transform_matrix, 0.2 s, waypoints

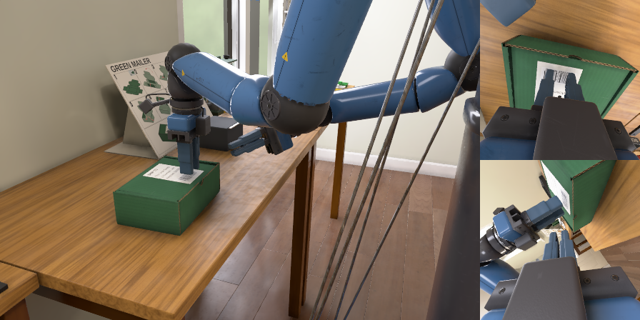R 365 -80 131, 68 68 -29, -38 -2 -92, 6. L 453 -26 98, 1 -1 -100, -6 100 -1, 22. Base. Camera 46 723 439, 33 -87 -36, -93 -36 0
right matrix: 0.630 -0.380 0.677 0.365 -0.737 -0.018 0.676 -0.080 -0.244 -0.925 -0.291 0.131; gripper: 0.006
left matrix: -0.998 -0.058 0.005 0.453 -0.058 0.998 -0.006 -0.026 -0.005 -0.006 -1.000 0.098; gripper: 0.022
base: 0.000 0.000 0.000

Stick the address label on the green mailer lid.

right matrix: 0.630 -0.380 0.677 0.364 -0.737 -0.018 0.676 -0.081 -0.244 -0.925 -0.291 0.136; gripper: 0.046
left matrix: -0.981 -0.187 0.041 0.454 -0.188 0.982 -0.011 0.015 -0.038 -0.019 -0.999 0.119; gripper: 0.060
